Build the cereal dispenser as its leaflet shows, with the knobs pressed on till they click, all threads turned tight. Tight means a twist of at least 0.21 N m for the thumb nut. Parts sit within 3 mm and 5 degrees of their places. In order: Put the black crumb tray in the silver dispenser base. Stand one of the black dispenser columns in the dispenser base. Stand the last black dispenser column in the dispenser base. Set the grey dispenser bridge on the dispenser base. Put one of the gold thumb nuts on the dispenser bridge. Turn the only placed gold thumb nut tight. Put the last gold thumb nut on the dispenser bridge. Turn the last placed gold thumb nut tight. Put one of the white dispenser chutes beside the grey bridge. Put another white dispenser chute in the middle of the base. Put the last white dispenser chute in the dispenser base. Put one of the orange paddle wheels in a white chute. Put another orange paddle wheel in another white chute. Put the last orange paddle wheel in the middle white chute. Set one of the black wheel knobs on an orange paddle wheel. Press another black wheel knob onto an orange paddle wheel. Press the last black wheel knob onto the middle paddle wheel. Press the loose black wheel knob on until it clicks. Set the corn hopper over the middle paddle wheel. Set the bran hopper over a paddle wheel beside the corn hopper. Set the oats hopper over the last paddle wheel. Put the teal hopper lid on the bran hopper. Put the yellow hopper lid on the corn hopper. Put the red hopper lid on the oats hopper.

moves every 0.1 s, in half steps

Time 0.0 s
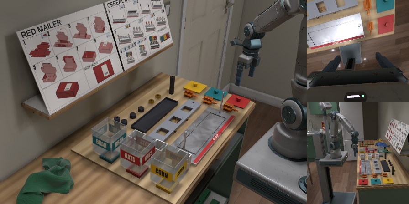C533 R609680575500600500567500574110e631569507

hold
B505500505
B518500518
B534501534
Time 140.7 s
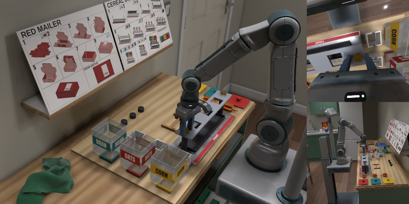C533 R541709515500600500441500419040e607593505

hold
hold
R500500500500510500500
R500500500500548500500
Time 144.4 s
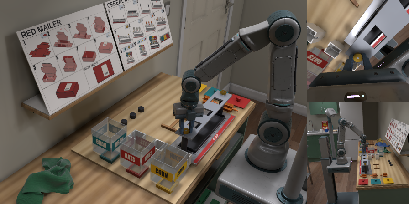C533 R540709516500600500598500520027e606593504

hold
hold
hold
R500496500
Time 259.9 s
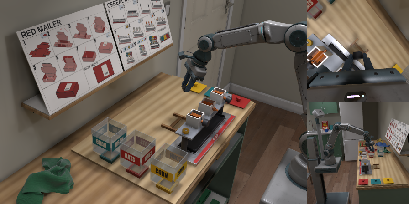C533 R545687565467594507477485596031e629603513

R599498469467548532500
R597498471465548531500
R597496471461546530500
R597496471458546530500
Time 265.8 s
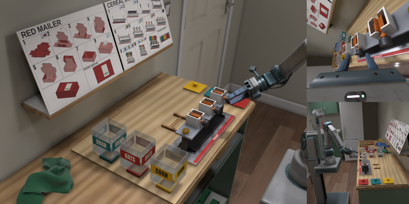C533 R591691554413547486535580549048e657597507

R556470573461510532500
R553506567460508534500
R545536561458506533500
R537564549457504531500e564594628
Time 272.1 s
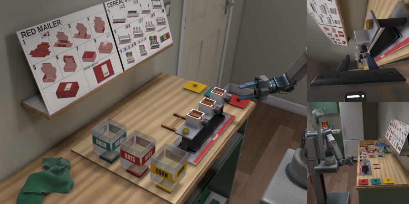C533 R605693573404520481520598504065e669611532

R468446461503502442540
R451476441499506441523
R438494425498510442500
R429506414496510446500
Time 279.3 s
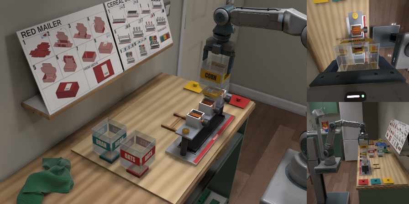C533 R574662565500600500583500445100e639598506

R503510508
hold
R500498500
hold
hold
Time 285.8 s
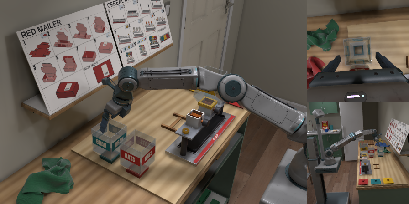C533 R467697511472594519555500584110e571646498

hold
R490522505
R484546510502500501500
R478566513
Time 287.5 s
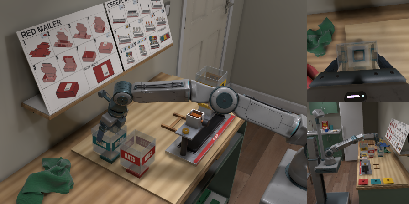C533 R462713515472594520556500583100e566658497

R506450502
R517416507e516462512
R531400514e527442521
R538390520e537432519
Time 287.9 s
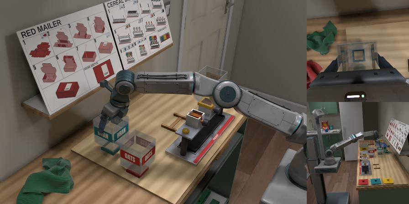C533 R465700516472594520556500583100e569651499

R541388520e536438513
R542388518e535442509
R544388520e532448506
R545392521498504499500e528458501
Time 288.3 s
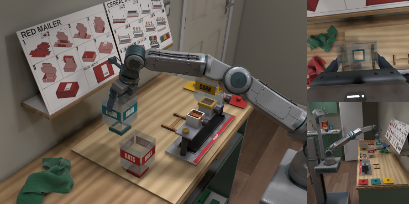C533 R473677520471594519556500583100e576639501

R548402521497508500500e523464501
R551418524496516499500e523468501
R555432525495524496500e524472503
R559446527494534495500
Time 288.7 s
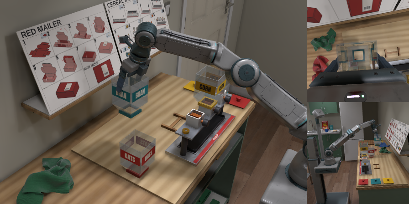C533 R483660525474595520564501577100e581632502

R560460529494542495500
R566478531494552495500
R570488532494558495500
R573496532494562495500
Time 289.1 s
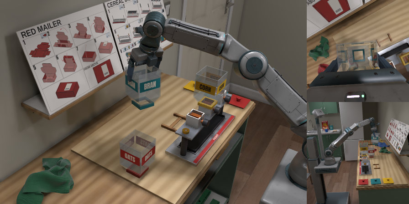C533 R496655530485596523586501551100e588625504

R573498532497564495500
R571500531498566496500
R573500532501566496500
R573498532504566495500
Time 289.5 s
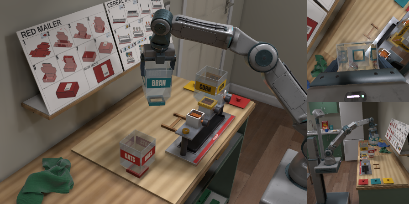C533 R511655537499597525600499508100e596618505

R572498534505566497500
R570498532508564497500
R570500532510562498500
R564514527510556498500e530480502
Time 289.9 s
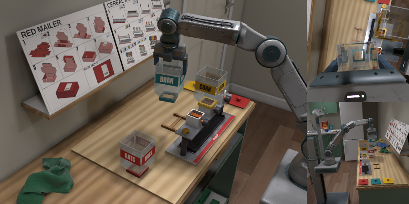C533 R525655544512595528593498464100e602613505

R554530521510546498500e529482504
R539542507507526498500
R527540494503510500500
R515526489
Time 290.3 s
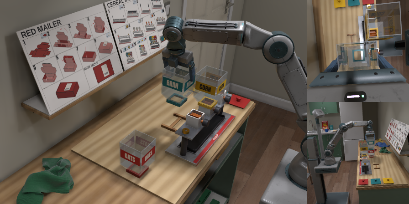C533 R534662545519594529583500444100e607609505

R507510495
hold
hold
hold
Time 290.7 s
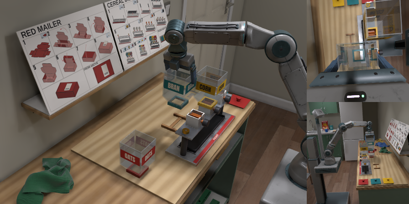C533 R535663545519594529583500444100e608608504

R524500484
R550500467
R575498454
R576500452500498500500
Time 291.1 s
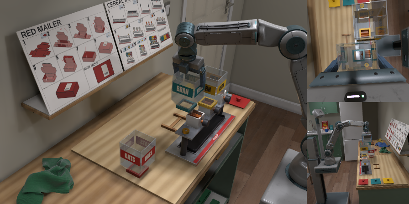C533 R545664538519594529583500445100e617603500

R563508462
R543514472
R522522487
R507526495
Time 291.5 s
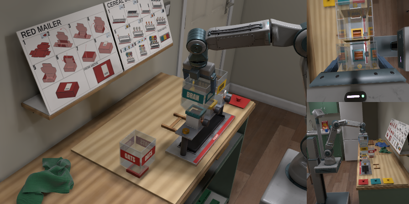C533 R553667534519594529584500445100e626598494

R500518500
hold
hold
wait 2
R500506500
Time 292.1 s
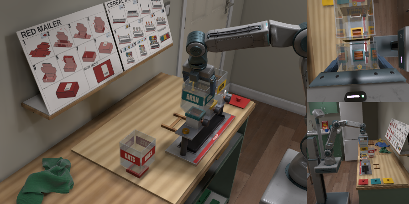C533 R553669534519594529584500445100e625598494

R500514500
R500514500
hold
hold
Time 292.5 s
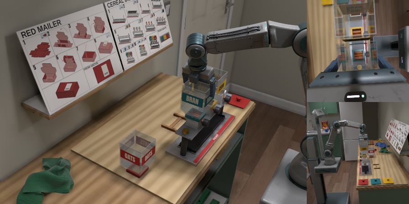C533 R552671533519594529584500445100e625598495

R500498500
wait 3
R500500500500500500510
hold
hold
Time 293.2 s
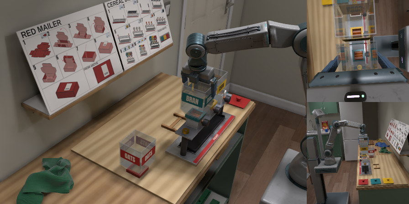C533 R552671533519594529584500445110e625598494

hold
R498492499
R494472492
R491454486
R489442482
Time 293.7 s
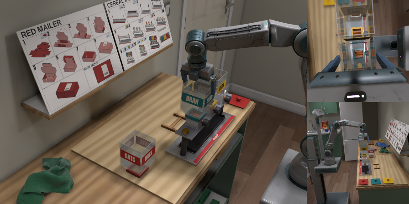C533 R551666532519594529584500445110e625598494

R483444477499500502500
R464454468496500502500
R442468457495500503500
R420486449490500505500
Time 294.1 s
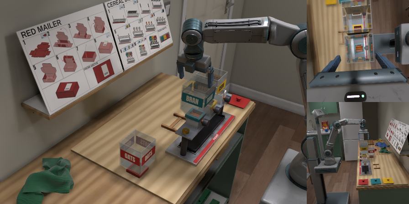C533 R545656526518595527584500445110e621599494

R407496442489500506500
R401502440488500508500
R400504439489500509500
R404508440489500509500
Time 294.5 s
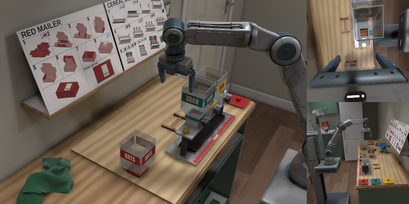C533 R525656514513597520584500445110e605608495

R408518444488500508500
R416536450488500508500
R426556457488500508500e445550502
R438574462488500508500
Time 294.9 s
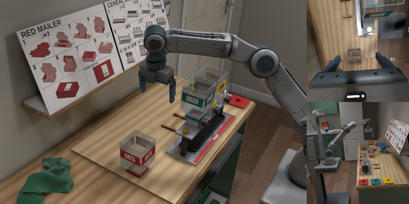C533 R508663504508599512584500445110e590619494

R444588467488500508500
R448598468488500508500
R453596469489500509500
R460590473491500508500
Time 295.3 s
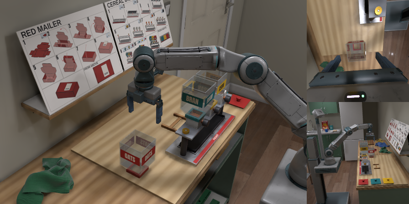C533 R497681497503600504583500445110e584626495

R469582481492500506500
R484572488
R493554496
R498526499
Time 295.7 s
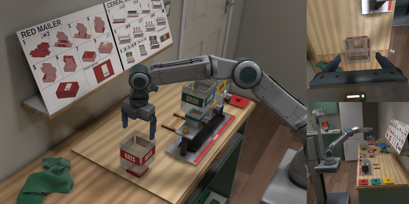C533 R493696494500600500584500445110e581630496

R500508500
hold
hold
R500524500e499506510
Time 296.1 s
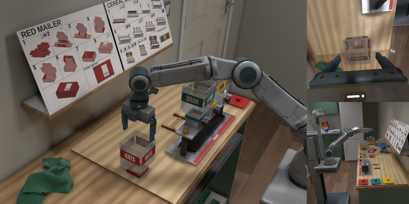C533 R493697494500600500583500445110e581630496

R502550501500502500500
R500566503
R500564503
R500554500
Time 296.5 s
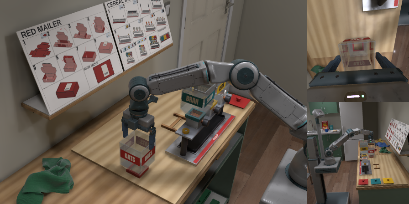C533 R493708495500600500583500444110e579633498

R500540500
R500520500
hold
hold
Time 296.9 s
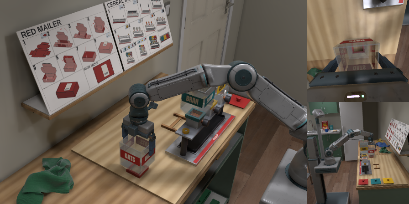C533 R493714495500600500583500444110e578634498

R500500500500500500484
hold
hold
hold
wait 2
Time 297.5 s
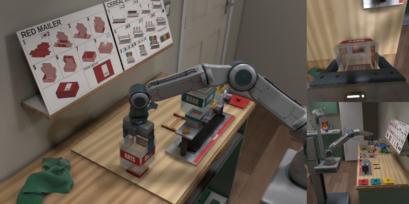C533 R493714495500600500583500444100e578634498

R505478497
R515460492
R542452473
R569458454e556430493
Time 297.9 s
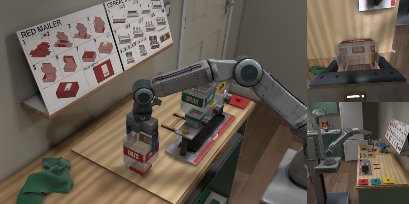C533 R498707491500600500583500444100e582629498

R588464442
R594462441
R586456450
R575442460
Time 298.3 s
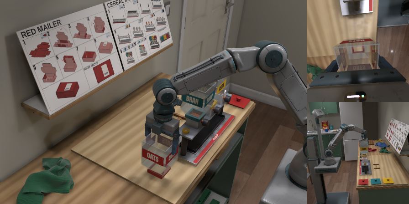C533 R516699480500600500583500444100e596613494

R558426476
R545412489
R531398504
R522388514e542476497
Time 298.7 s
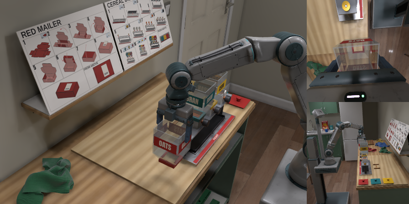C533 R524681479500600500583500444100e608605491

R516382522
R513380522
R513380522
R513380522
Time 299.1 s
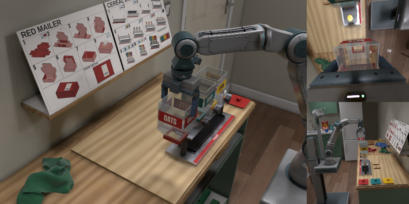C533 R527657483500600500583500444100e614601490

R513382525
R514386526
R519398533
R524410542
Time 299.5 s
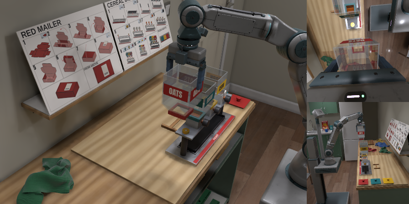C533 R530635489500600500583500444100e615601490

R532426555
R537440564
R545458576
R550472586
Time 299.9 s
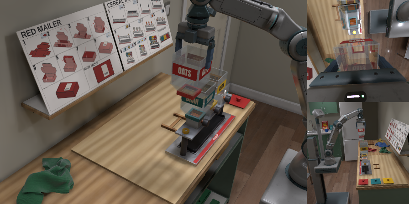C533 R538624502500600500583500444100e618600492

R556486597e547486522
R561494601e548486521
R562500605e545488518
R561500604e536494516
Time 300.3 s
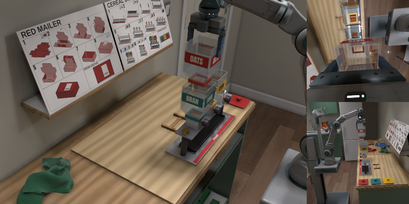C533 R550623522500600500583500444100e627598496

R561498604
R561498607
R561498607
R561500607
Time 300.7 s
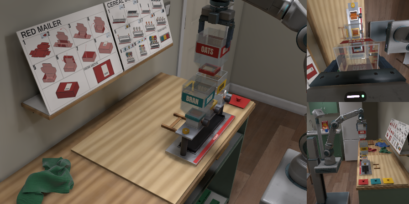C533 R563623544500600500583500444100e632597500

R561500604
R562500605
R562498605
R562500605
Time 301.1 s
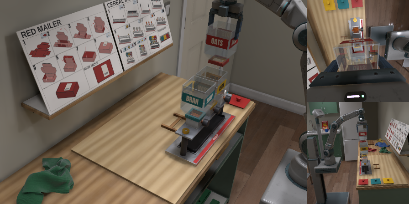C533 R575623565500600500583500444100e633599507

R561502604
R556506600
R551516590
R545532576
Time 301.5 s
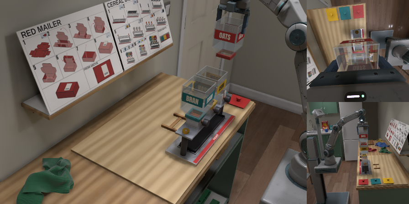C533 R586625584500600499583499444100e633604518

R535550560
R526568544e527498508
R516588527e532490494
R509602514502498501500
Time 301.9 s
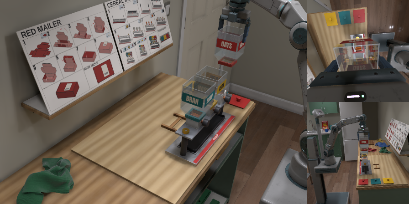C533 R592641592500600500583500444100e637604521

R502612504
R498612499
R492592491
R489562482
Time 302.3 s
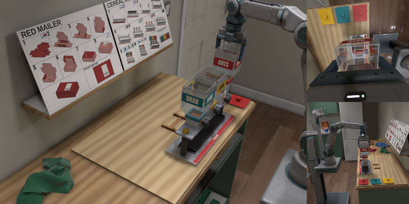C533 R591661591500600500583500445100e640602518

R490528484
hold
hold
hold
hold
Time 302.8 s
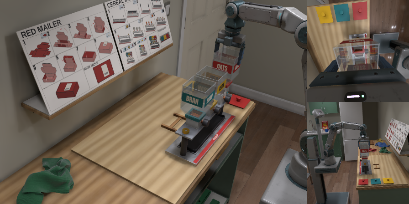C533 R590664590500600500583500445100e640602517

R483500474
R468504451
R465510443
R476518458
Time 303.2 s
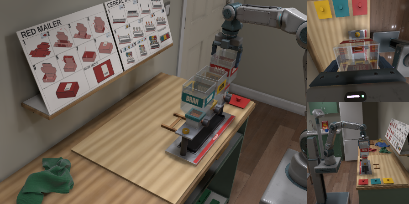C533 R585665582500600501583500445100e639600513

R489524479
R497524492
R500516500
hold
